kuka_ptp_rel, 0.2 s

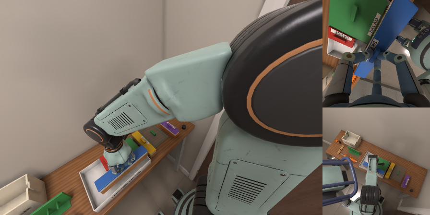R joints -22 -7 128 -5 49 -154, 292 115 147, 2 0 -100, -100 3 -2, 6, tips 0 -16 145, 5 7 142, -5 7 142. Torso joints 238. Base. Head -45 40. Camera 34 150 635, 53 -54 -65, -71 -70 0

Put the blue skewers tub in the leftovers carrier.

PTP_REL {A1 0.02, A2 1.39, A3 1.13, A4 -0.21, A5 -2.50, A6 0.29}
GRIP(9.5)
